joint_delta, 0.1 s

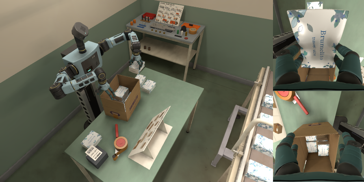R joints 113 51 -96 113 -72 95 56, 422 -177 328, 0 1 -100, -100 -9 0, 112, tips 18 -69 130, 19 68 130, -19 67 130, -19 -68 130. L joints 109 61 -94 109 -74 101 54, 428 252 321, -7 -1 -100, 99 8 -7, 70, tips 18 42 131, 19 -44 131, -19 -44 131, -19 44 131. Torso joints 802. Base. Camera 1196 -818 1338, -41 56 -72, 84 54 -6

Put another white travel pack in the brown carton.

R476624470537446495413499i500500500m500500500r500500500 L532374514429559516570484t500496500i500505500m500505500r500495500 T501 B500500500
